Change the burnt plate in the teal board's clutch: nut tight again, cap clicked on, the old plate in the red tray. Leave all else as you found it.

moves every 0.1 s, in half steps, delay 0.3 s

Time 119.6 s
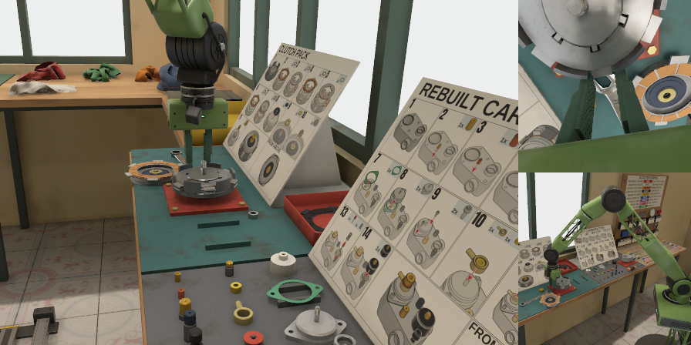C519 R469576473500600499404500471024e435428403

R483476519500504500500
R472492531500506500503
R455508550500510500500
R443516561500512500500
R435520569502512500500
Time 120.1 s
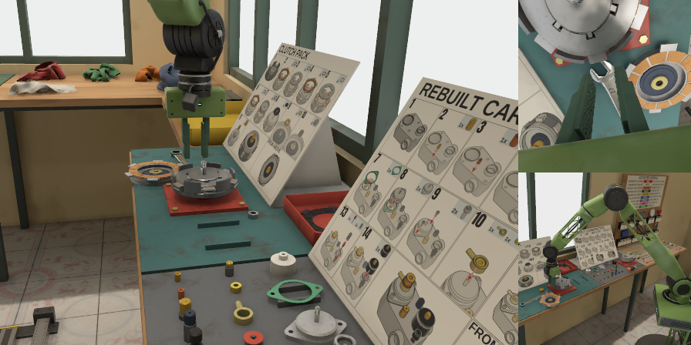C519 R467570476500600499404500473024e432426402

R435518569502512500500
R439516563502512500500
R449514555502510500500
R466510538502508500500
R479508523
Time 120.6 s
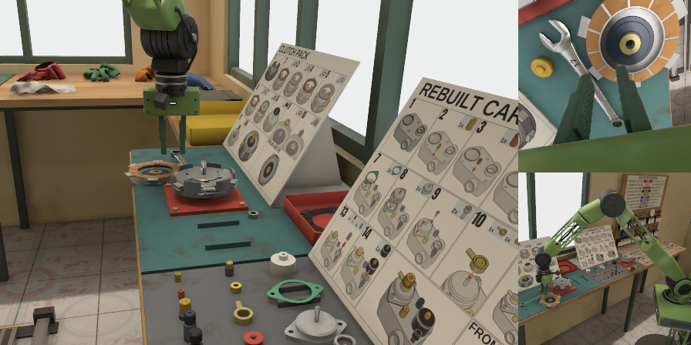C519 R452574492500600499402500483027e424432412

R491502510500502500500
hold
hold
hold
hold
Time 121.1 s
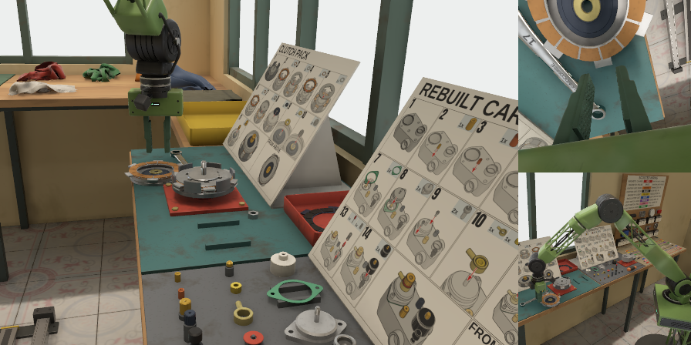C519 R443577501501600500401501489027e419436418

R500506500
R500512500
R500522500
R502526500
R502522500
R500514500
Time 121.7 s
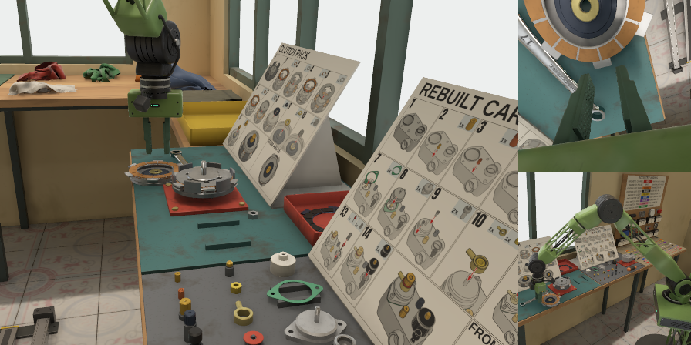C519 R443578501501600500401500489027e419437418

R498506500
R500504500
hold
R500500500502500500472
R500500500
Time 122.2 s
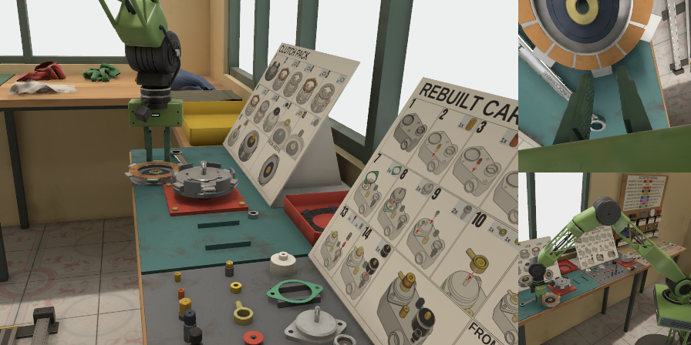C519 R443583501500600500401500489027e419439420

hold
hold
hold
hold
hold
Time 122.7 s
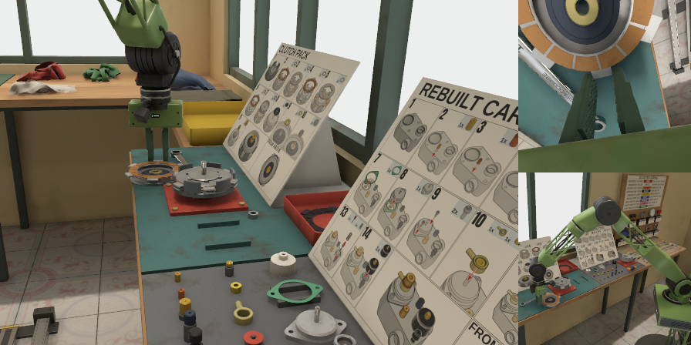C519 R443583500501600501401501489020e419439420

hold
R500498500
R500496500
R500494500
R500492500
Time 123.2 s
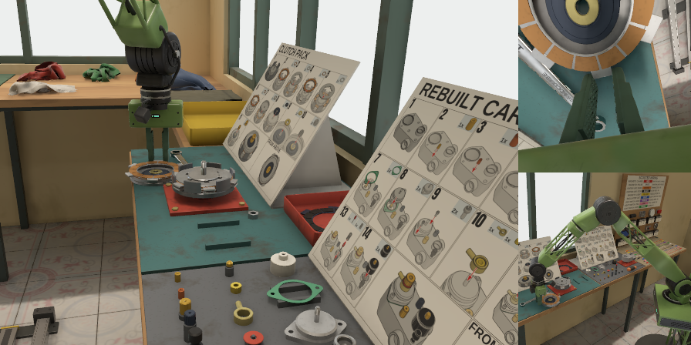C519 R443583501501600501401501489019e419439420

R500494500
hold
R500500500
hold
hold
